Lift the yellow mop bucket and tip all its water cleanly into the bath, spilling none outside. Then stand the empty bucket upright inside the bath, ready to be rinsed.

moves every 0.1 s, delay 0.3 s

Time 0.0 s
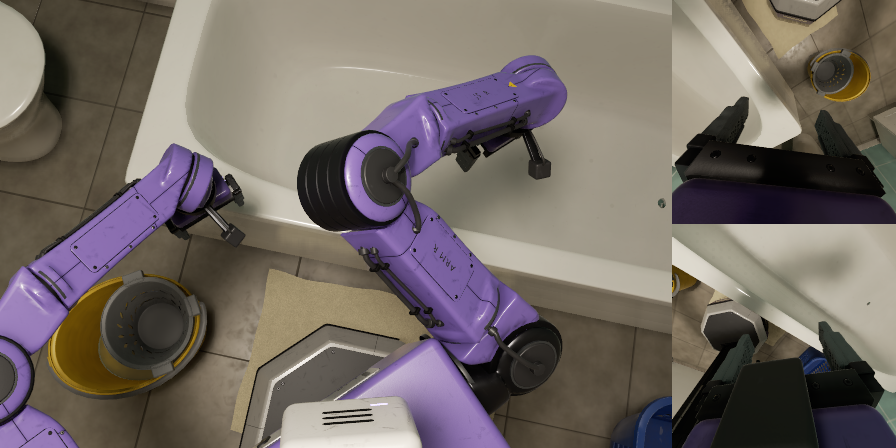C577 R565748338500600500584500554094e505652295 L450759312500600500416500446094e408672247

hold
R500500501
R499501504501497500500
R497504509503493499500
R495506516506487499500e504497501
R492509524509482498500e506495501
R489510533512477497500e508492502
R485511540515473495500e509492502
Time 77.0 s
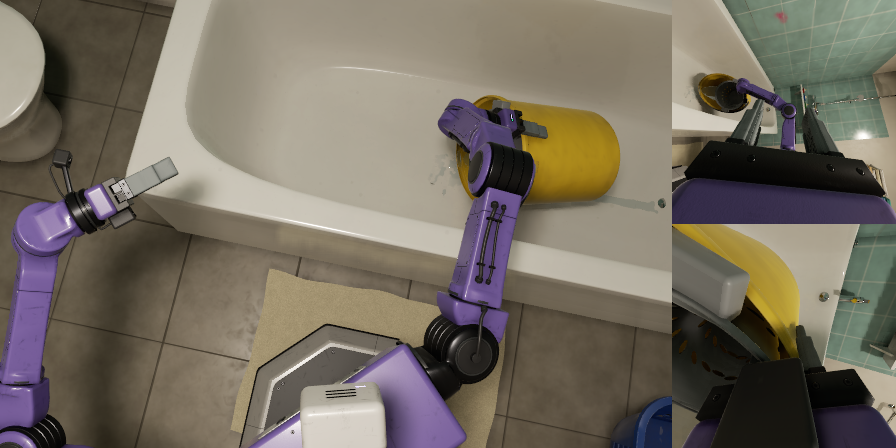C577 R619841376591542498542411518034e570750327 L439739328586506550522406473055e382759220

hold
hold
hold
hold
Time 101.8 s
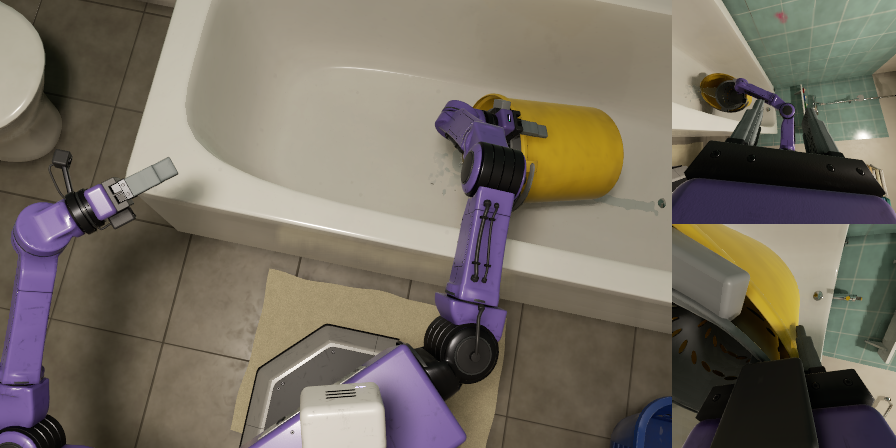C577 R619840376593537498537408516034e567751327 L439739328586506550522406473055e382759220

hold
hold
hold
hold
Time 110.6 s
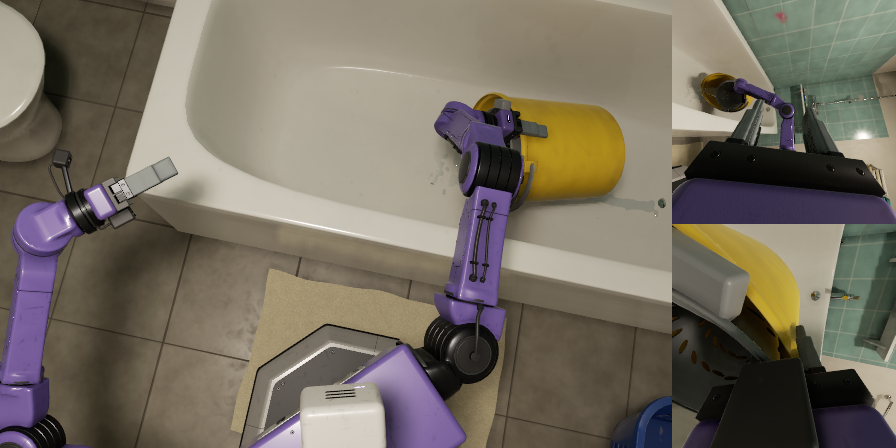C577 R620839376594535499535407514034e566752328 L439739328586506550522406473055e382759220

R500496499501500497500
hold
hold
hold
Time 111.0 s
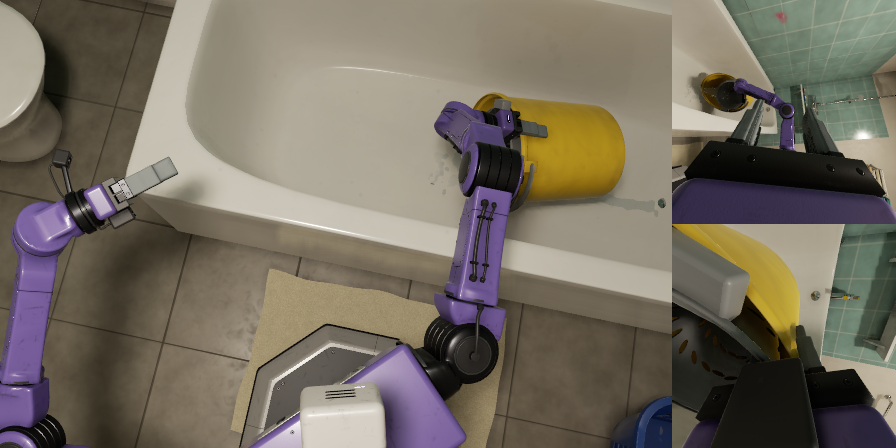C577 R620839376594535499535407514034e566752328 L439739328586506550522406473055e382759220

hold
hold
hold
hold
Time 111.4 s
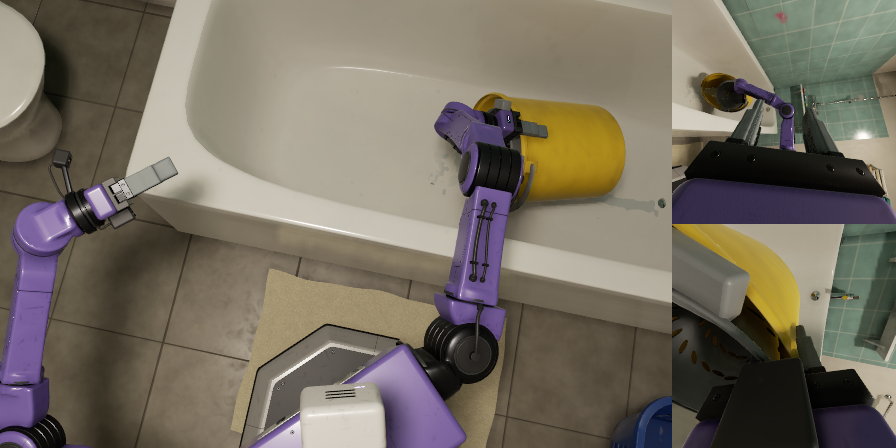C577 R620839376594535499535407514034e566752328 L439739328586506550522406473055e382759220

R499496500501500496500
hold
hold
hold
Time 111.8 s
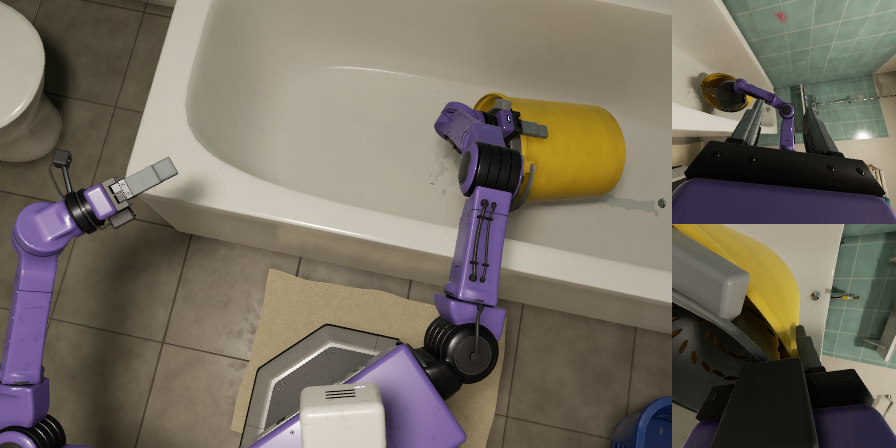C577 R620839376594535499535407514034e566752328 L439739328586506550522406473055e382759220

hold
hold
hold
hold
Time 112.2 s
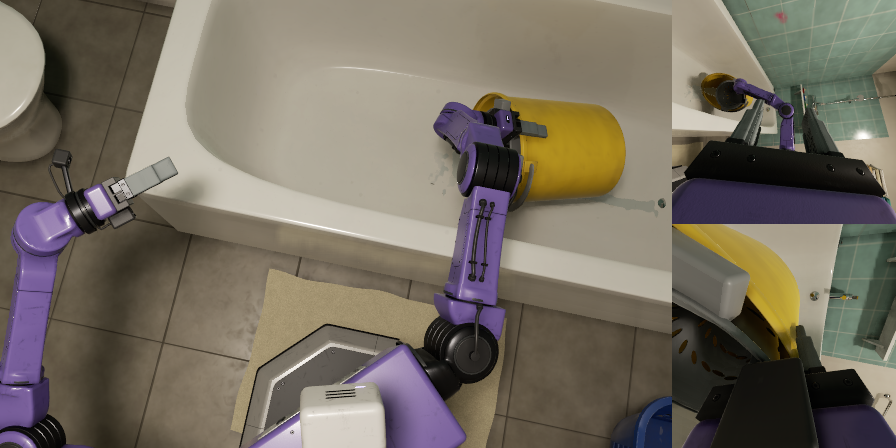C577 R619840376594534499534407514034e566752328 L439739328586506550522406473055e382759220

R500495499
hold
hold
hold
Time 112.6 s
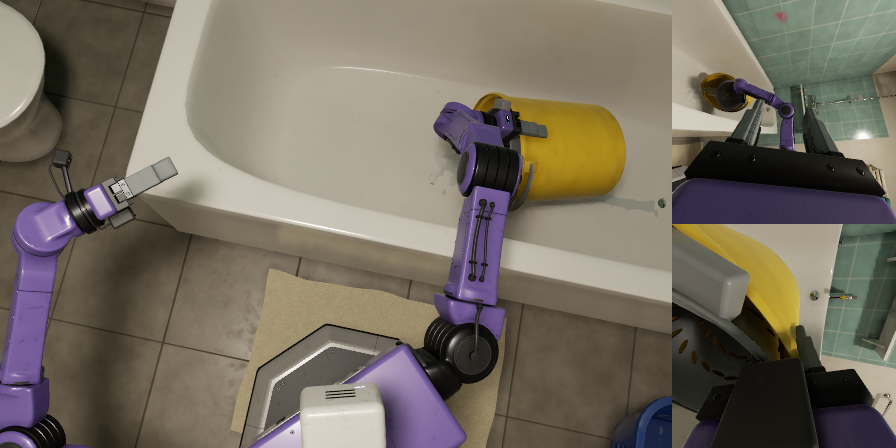C577 R619840376594534499534407514034e566752328 L439739328586506550522406473055e382759220

hold
hold
hold
hold
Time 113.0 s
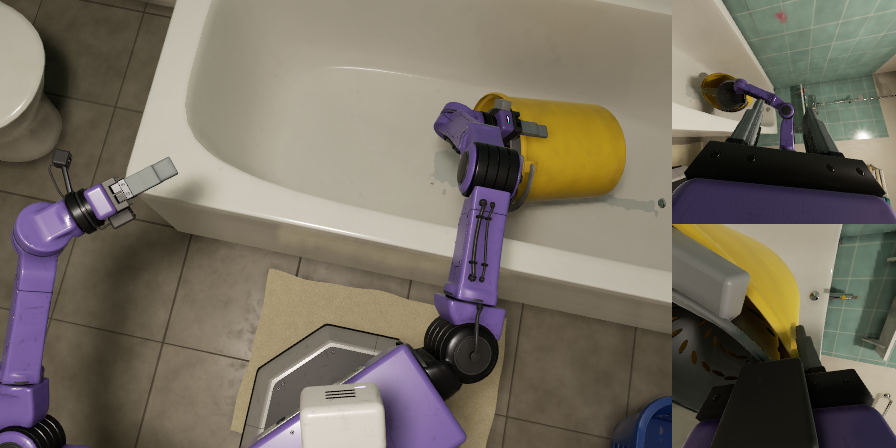C577 R620839376594534499534407514034e566752328 L439739328586506550522406473055e382759220

R500496499501501497500
Re504499499
hold
hold
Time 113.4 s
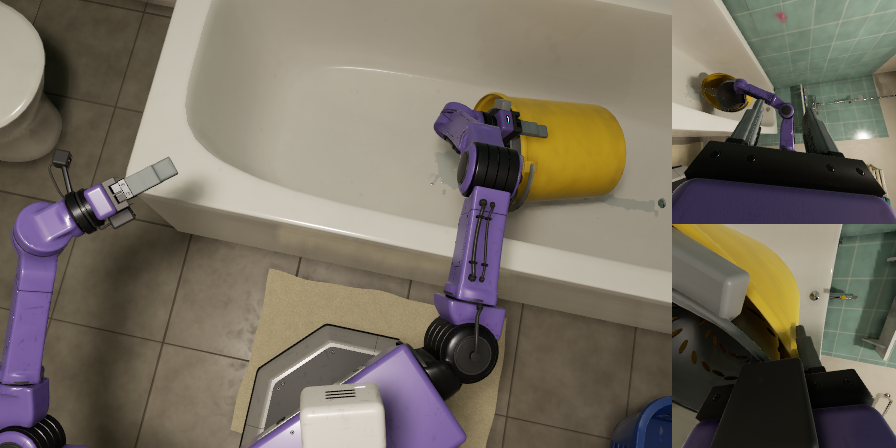C577 R620839376594534499534407514034e566752328 L439739328586506550522406473055e382759220

R499496500
R499496500501500497500
hold
hold
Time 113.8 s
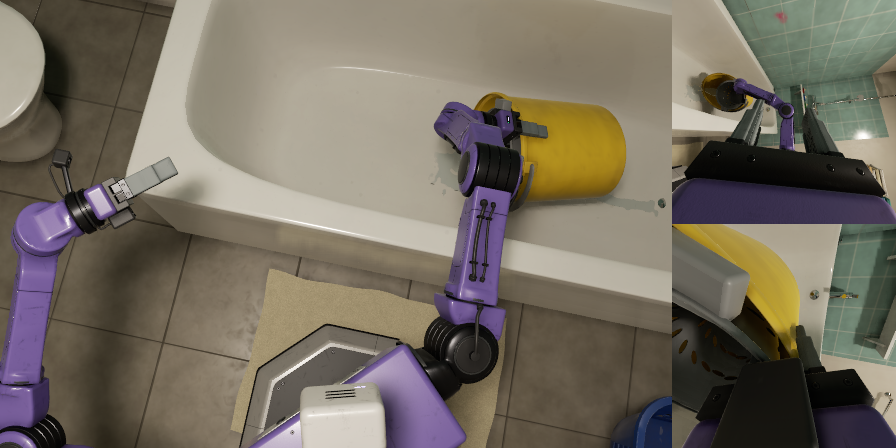C577 R620839376594534498534407513034e566752328 L439739328586506550522406473055e382759220

hold
hold
hold
hold
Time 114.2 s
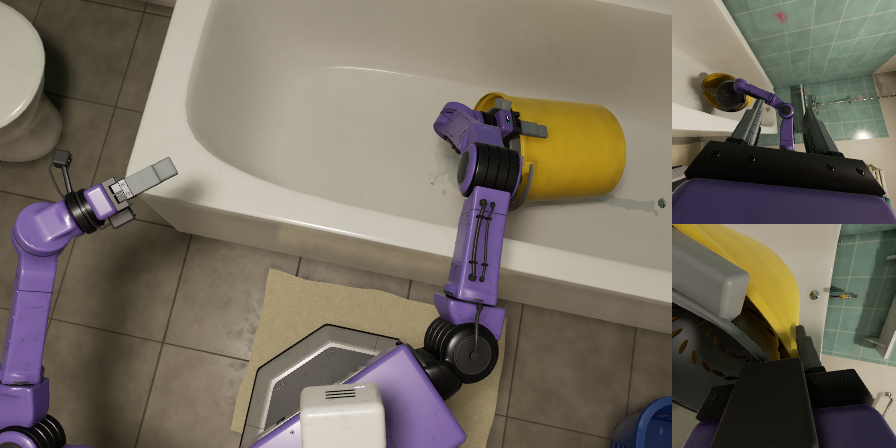C577 R620839376594534498534407513034e566752328 L439739328586506550522406473055e382759220

hold
hold
hold
hold
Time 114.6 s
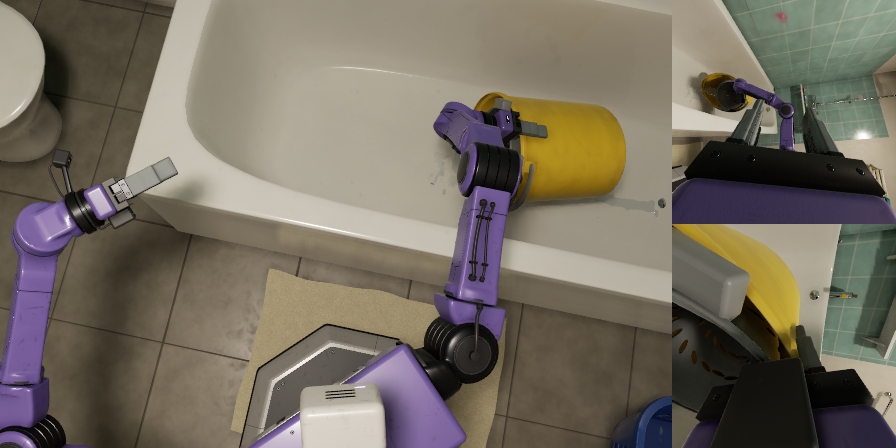C577 R620839376594534498534407513034e566752328 L439739328586506550522406473055e382759220

hold
hold
R500496499501500497500
hold
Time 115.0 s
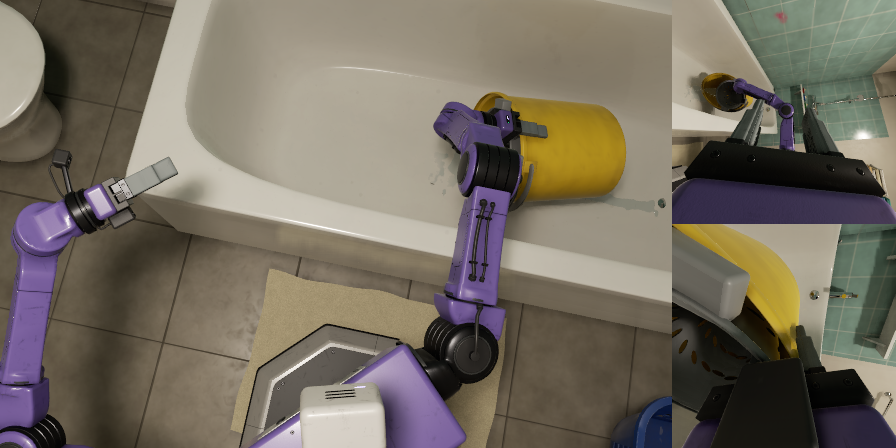C577 R620839376594534498534407513034e566752328 L439739328586506550522406473055e382759220

hold
hold
hold
hold
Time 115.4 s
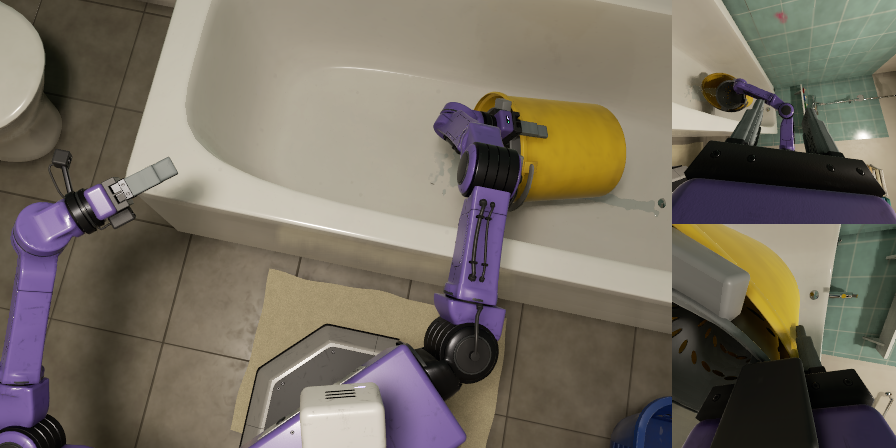C577 R620839376594533498533407512034e566752328 L439739328586506550522406473055e382759220

hold
hold
hold
hold
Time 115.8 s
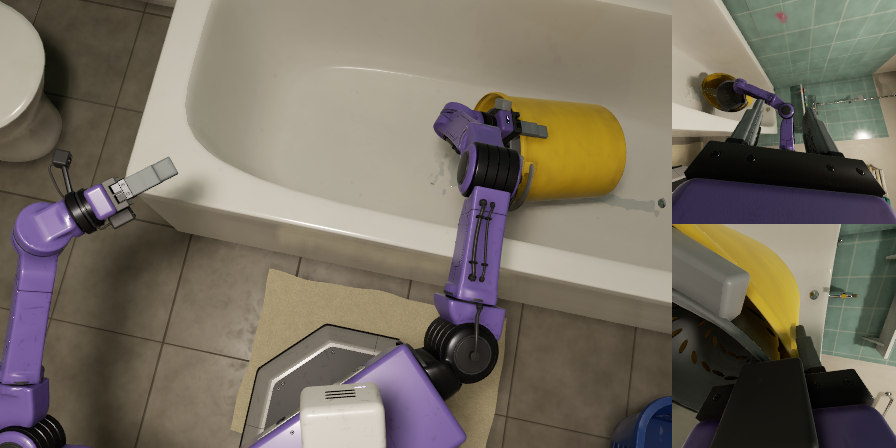C577 R620839376594533498533407512034e566752328 L439739328586506550522406473055e382759220

hold
hold
R499496500501500496500
hold
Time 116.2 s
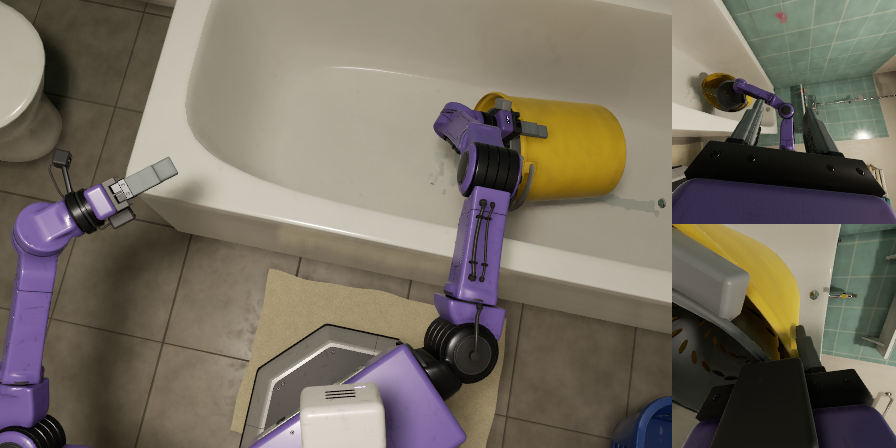C577 R620839376594533498533407512034e566752328 L439739328586506550522406473055e382759220

hold
hold
R500496499
hold
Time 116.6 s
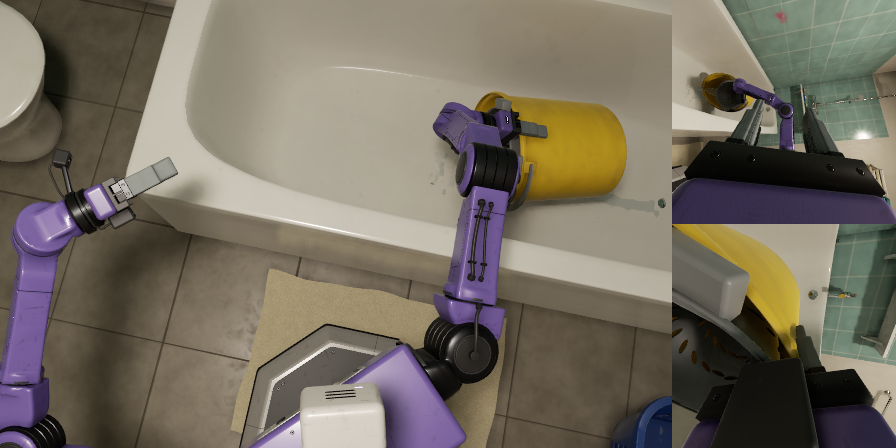C577 R619839376595532498532406512034e565753328 L439739328586506550522406473055e382759220

hold
hold
hold
hold
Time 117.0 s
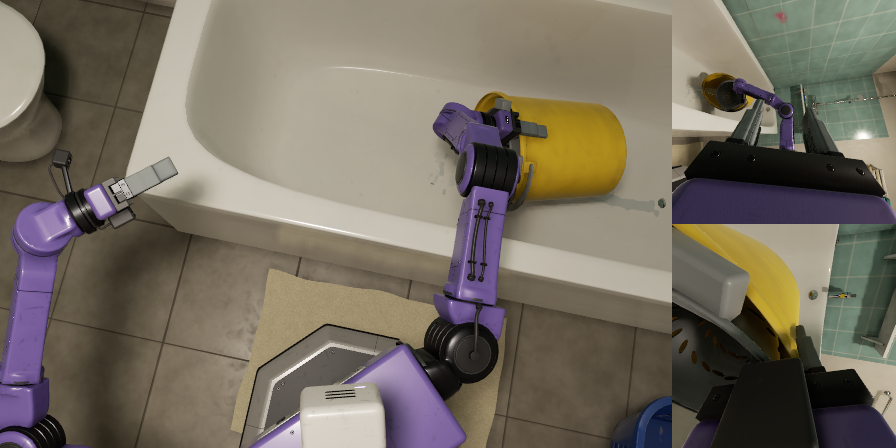C577 R620839376595532498532406512034e565753328 L439739328586506550522406473055e382759220

hold
hold
hold
hold
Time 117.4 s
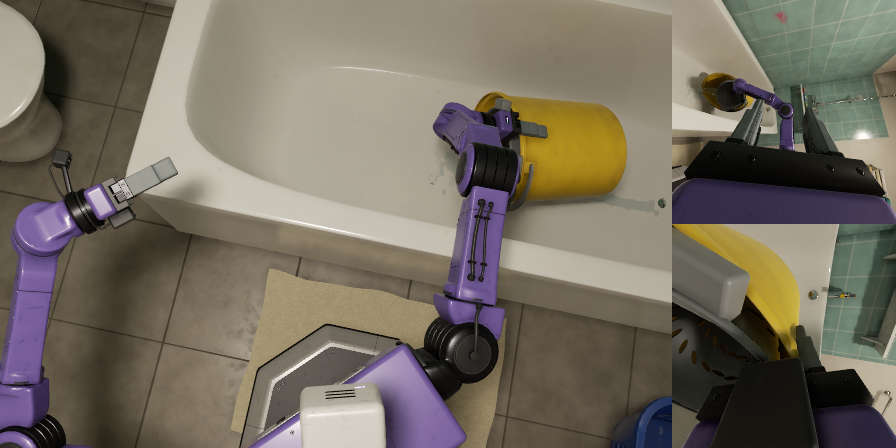C577 R620839376595532498532406512034e565753328 L438739328586506550522406473055e382759220

hold
R500496500501500497500
hold
hold
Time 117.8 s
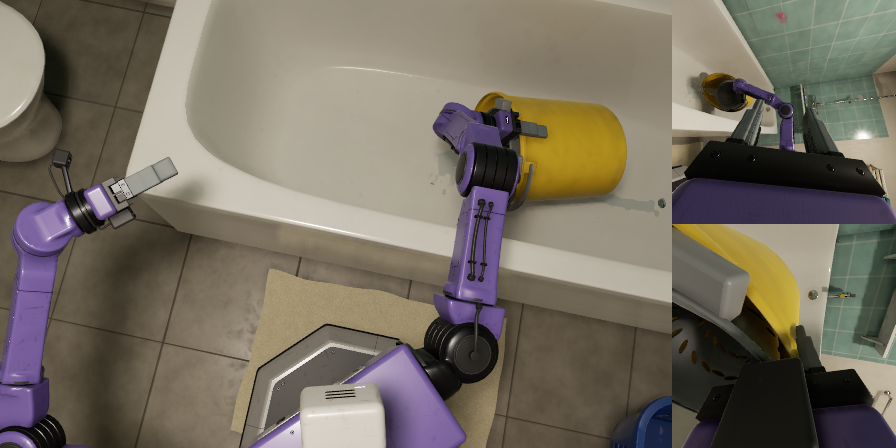C577 R620839376595532498532406512034e565753328 L438739328586506550522406473055e382759220

hold
hold
hold
hold
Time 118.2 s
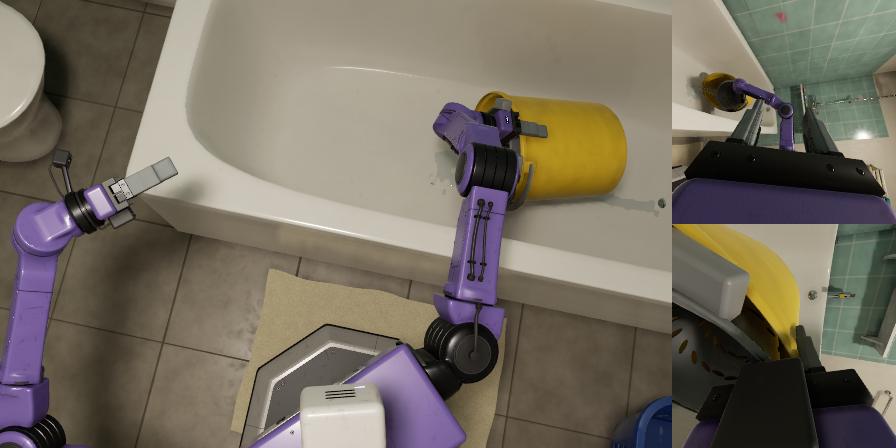C577 R620839376595532499532406512034e565753328 L439739328586506550522406473055e382759220

R500496499501500497500
hold
hold
hold
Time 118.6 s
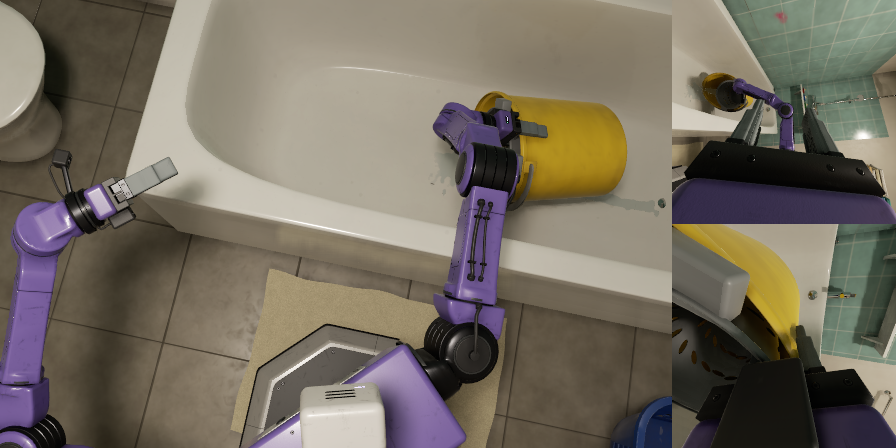C577 R620839376595532499532406512034e565753328 L438739328586506550522406473055e382759220

hold
hold
hold
hold
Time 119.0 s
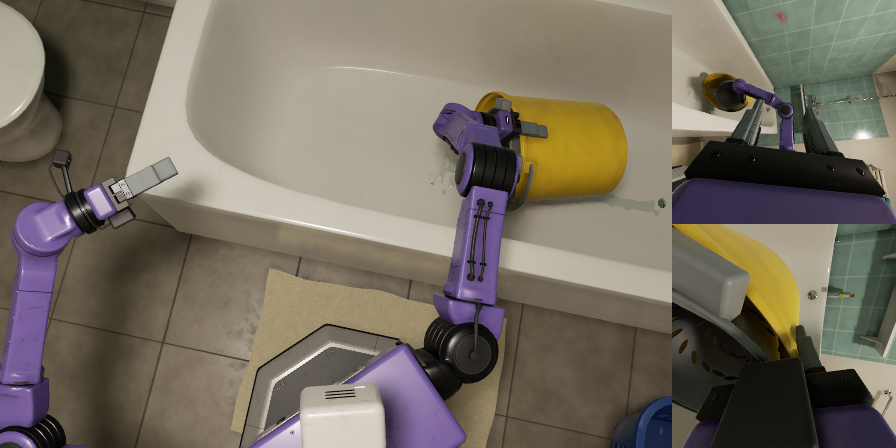C577 R620839376595532499532406512034e565753328 L438739328586506550522406473055e382759220

R499496499501500497500
hold
hold
R500496500
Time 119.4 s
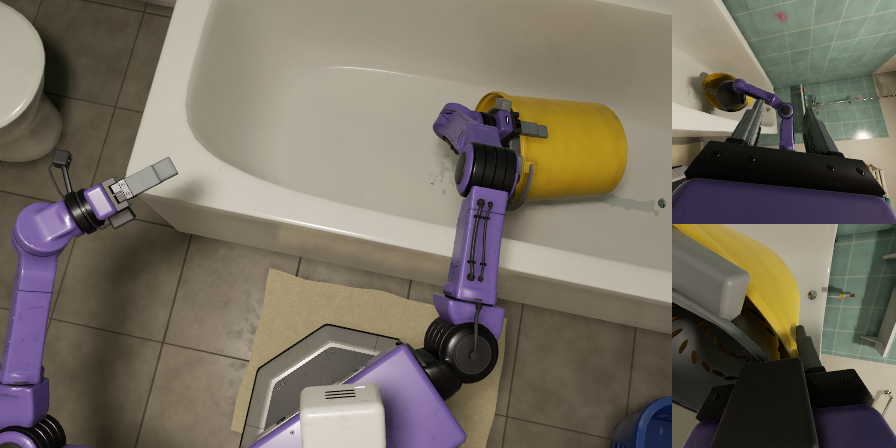C577 R620839376595532499532406511034e565753328 L438739328586506550522406473055e382759220

hold
hold
hold
hold
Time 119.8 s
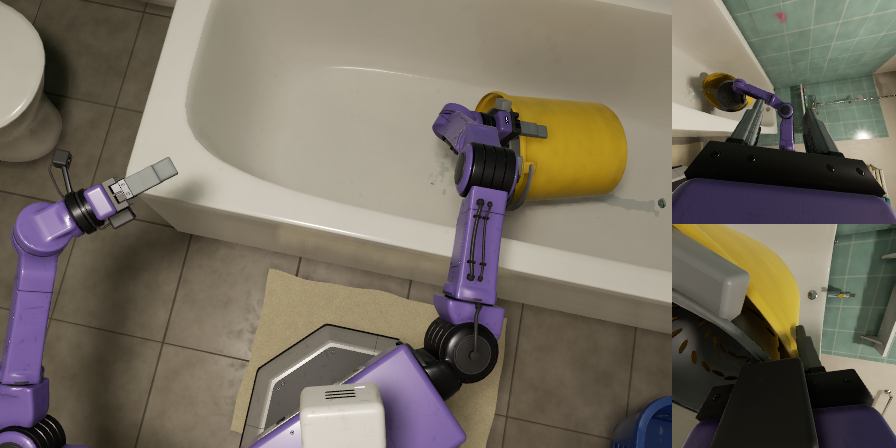C577 R620839376595531499531406511034e565753328 L438739328586506550522406473055e382759220

R500496499501500497500
hold
hold
hold
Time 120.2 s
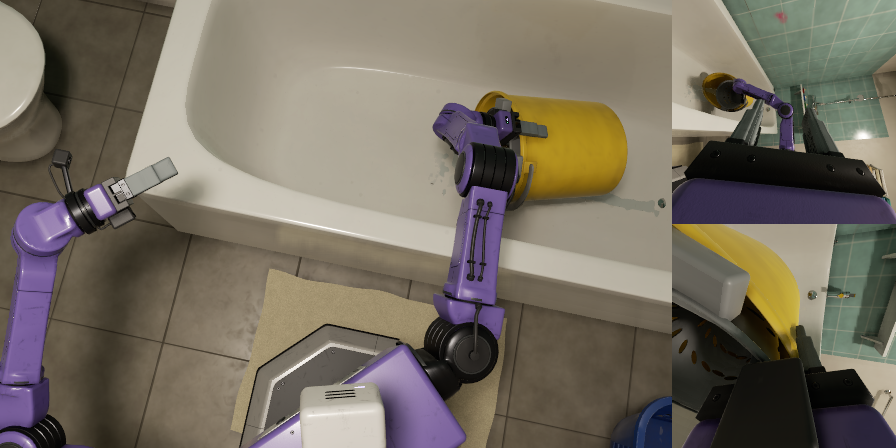C577 R620839376595531499531406511034e565753328 L438739328586506550522406473055e382759220

hold
R499496500501500497500
hold
hold
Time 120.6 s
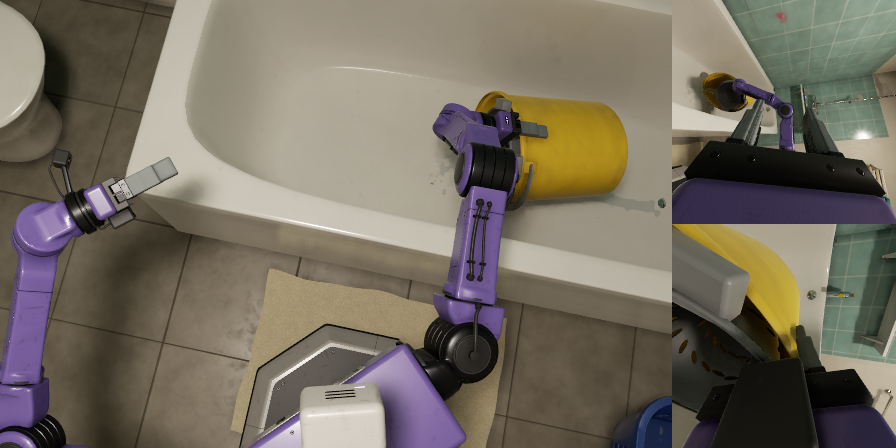C577 R620839376595531499531406511034e565753328 L438739328586506550522406473055e382759220

hold
hold
R500496499
hold
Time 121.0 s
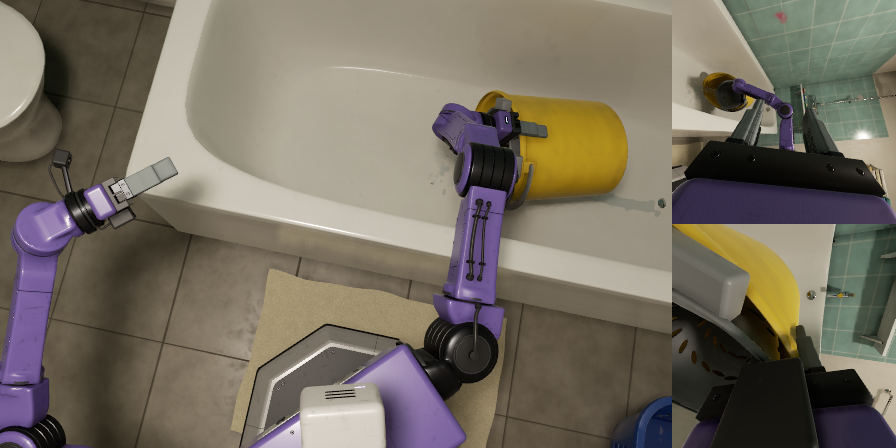C577 R620839376595531499531405511034e564753328 L438739328586506550522406473055e382759220

hold
hold
hold
hold
